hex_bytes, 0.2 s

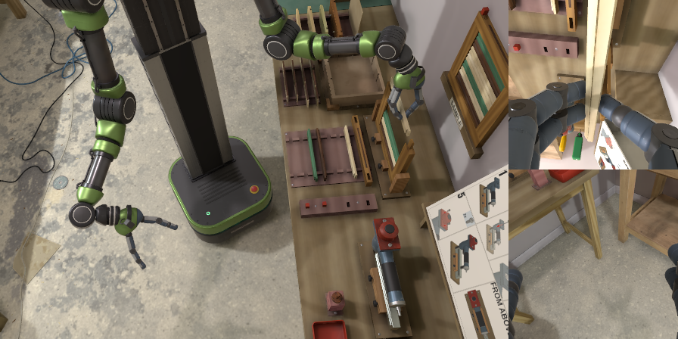R -381 1208 428, 68 56 -48, -61 6 -79, 126, tips 0 -75 146, 12 74 147, -12 74 147. L 394 1082 795, -2 89 -45, 100 4 4, 6, tips 0 11 145, 12 -12 146, -12 -12 146. Base. Camera 1395, -6 87 49, 100 7 0

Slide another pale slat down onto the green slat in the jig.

8027FC80280080080000080080080080080080080080080080F85780F800800800FFF800800800800800800800800800800800800
